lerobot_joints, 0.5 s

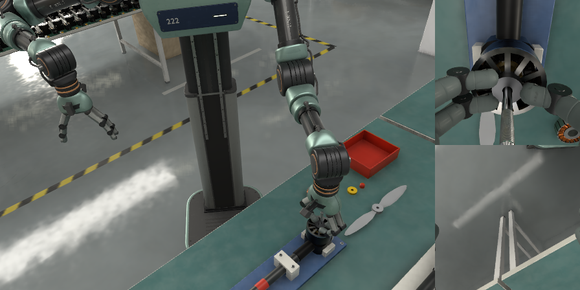R joints -19 80 136 69 -83 -45, 322 -352 294, 0 0 -100, 0 100 0, 126, tips 0 -75 146, 12 74 147, -12 74 147. L joints 28 4 60 3 -88 32, 561 271 91, 0 0 -100, -83 -56 0, 17, tips 0 19 129, 12 -16 131, -12 -15 131. Torso joints 889. Base. Camera 1121 46 868, -77 -3 -64, 4 99 -10
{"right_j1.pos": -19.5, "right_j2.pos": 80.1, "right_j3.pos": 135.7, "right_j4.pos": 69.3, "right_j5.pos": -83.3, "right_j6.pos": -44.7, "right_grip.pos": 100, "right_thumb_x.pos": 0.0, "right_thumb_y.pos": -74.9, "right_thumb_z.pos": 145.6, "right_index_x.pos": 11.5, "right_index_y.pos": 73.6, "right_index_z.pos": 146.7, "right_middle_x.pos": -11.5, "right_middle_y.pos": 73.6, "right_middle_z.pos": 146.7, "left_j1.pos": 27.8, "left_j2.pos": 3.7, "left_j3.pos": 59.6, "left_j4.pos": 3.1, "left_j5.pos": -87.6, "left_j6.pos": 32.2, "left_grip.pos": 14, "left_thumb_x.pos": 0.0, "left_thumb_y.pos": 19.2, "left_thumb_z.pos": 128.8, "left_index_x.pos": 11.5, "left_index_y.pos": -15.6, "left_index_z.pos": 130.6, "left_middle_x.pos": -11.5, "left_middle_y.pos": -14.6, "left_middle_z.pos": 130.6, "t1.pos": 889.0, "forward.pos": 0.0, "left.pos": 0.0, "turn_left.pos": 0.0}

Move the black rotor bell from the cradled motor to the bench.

{"right_j1.pos": -19.7, "right_j2.pos": 80.7, "right_j3.pos": 135.8, "right_j4.pos": 69.5, "right_j5.pos": -82.7, "right_j6.pos": -44.5, "right_grip.pos": 100, "right_thumb_x.pos": 0.0, "right_thumb_y.pos": -74.9, "right_thumb_z.pos": 145.6, "right_index_x.pos": 11.5, "right_index_y.pos": 73.6, "right_index_z.pos": 146.8, "right_middle_x.pos": -11.5, "right_middle_y.pos": 73.6, "right_middle_z.pos": 146.8, "left_j1.pos": 27.6, "left_j2.pos": 3.8, "left_j3.pos": 62.3, "left_j4.pos": 3.2, "left_j5.pos": -90.0, "left_j6.pos": 32.3, "left_grip.pos": 2, "left_thumb_x.pos": 0.0, "left_thumb_y.pos": 13.7, "left_thumb_z.pos": 126.3, "left_index_x.pos": 11.5, "left_index_y.pos": -9.5, "left_index_z.pos": 128.5, "left_middle_x.pos": -11.5, "left_middle_y.pos": -10.3, "left_middle_z.pos": 128.2, "t1.pos": 889.1, "forward.pos": 0.0, "left.pos": -0.1, "turn_left.pos": 0.0}
